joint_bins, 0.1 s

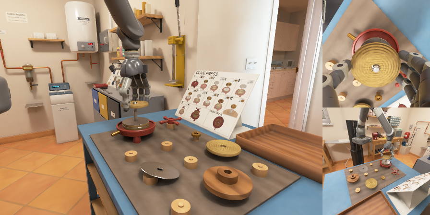R joints 25 33 23 109 -32 47 -19, 579 -49 158, 2 0 -100, 96 28 2, 107, tips 0 -66 176, 30 56 179, 0 64 178, -30 58 179. Torso joints 876. Base. Camera 21 -589 324, 79 57 -24, 58 -81 -1

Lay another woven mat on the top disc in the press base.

129 135 129 128 122 121 136 154 128 128 128 128 128 128 128 128 128 128 128 128 127 128 128 128
